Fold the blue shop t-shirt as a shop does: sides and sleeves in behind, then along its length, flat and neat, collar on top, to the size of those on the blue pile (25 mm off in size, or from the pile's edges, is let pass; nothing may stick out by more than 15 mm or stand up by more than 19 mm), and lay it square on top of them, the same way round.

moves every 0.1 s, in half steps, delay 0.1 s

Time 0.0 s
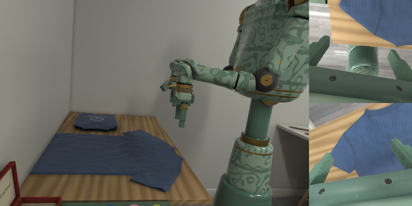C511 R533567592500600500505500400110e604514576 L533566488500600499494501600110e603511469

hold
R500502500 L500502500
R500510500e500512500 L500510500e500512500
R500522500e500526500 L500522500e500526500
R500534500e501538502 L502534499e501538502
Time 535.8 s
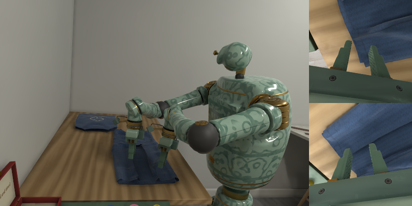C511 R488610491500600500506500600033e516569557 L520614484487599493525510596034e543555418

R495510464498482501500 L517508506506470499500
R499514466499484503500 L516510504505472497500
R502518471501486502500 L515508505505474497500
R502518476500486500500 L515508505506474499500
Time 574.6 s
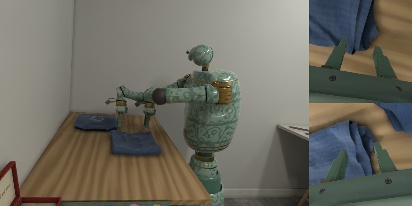C511 R455614613498599489480510597050e498576676 L497614623494599489480510598050e514552560

R501484495 L501486495
hold
hold
R502500499
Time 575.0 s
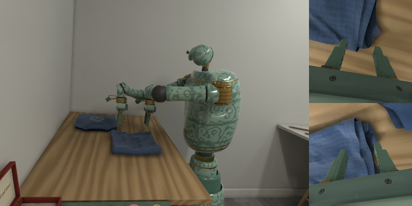C511 R455610612499599490480510598050e497572675 L497611622494599489480510598050e513548558

hold
R501504497500500500504 L503504498500500500504
R496514493502500499500 L507514496502500499500
R492524491504500500500 L510522494503500498500
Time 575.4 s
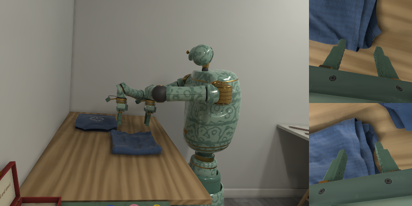C511 R455611611499599490480510598054e497573675 L497612622494599489480510598054e513548558

R490528487 L512528493503500498500
R491532489503500501500 L512534493503500498500
R492536491504500500500 L510538494505500497500e507538484
R496538493504500500500 L507538496e508540486
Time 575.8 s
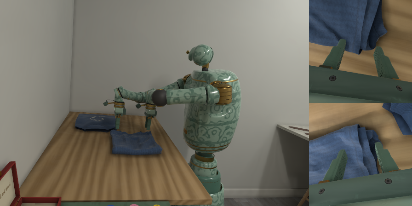C511 R453617609499600492480508598054e497574670 L499617621496600491480508598054e514553555

R499538494503500498500 L503536498503500498500
R500536500 L503534501503500498500
R501530502503500501500 L501528502504500500500
R503520501503500501500 L500518500
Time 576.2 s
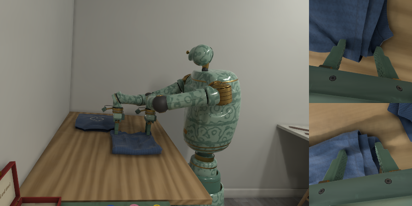C511 R452626608501600495480505598054e499577666 L500626620498600495481505598054e515561553

L502508499502500499500
hold
hold
hold
hold
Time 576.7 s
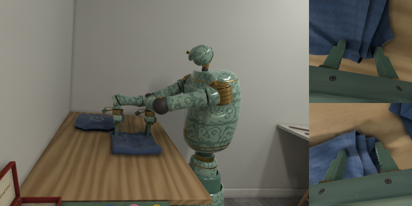C511 R452628608501600496480504598054e499577665 L500628620498600496481504598054e516563553

hold
R501500502 L499498503
hold
hold
R500500500
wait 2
R500502500 L500502500
R500504500 L500504500
